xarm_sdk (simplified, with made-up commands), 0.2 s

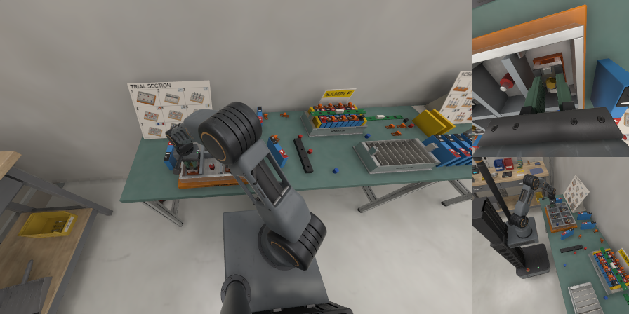R 421 334 94, -1 -1 -100, 6 100 -1, 22. Base. Head -5 56. Camera 11 160 718, 56 -5 -83, -9 -100 0
arm.set_servo_cartesian([421.0, 333.9, 93.9, -179.3, -0.8, 176.3])
arm.set_gripper_position(197)
base.move(0.0, 0.0, 0.0)
head.move(-5.0, 55.7)

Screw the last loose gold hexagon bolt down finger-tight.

arm.set_servo_cartesian([420.8, 334.3, 93.8, -179.2, -0.8, 176.6])
arm.set_gripper_position(0)
head.move(-5.1, 55.6)
